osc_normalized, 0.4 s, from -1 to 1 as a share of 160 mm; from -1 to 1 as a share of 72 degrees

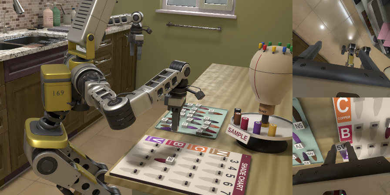R 310 -409 75, 1 0 -100, -58 -81 -1, 29. L 405 343 180, 0 0 -100, 0 -100 0, 110. Base. Camera -238 -1503 568, 35 89 -31, 94 -35 5

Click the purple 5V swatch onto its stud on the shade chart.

[-0.520, -0.353, -0.020, 0.001, -0.002, -0.039, 1.00, 0.000, 0.000, 0.000, 0.000, 0.000, 0.000, -1.00, 0.000, 0.000, 0.000]
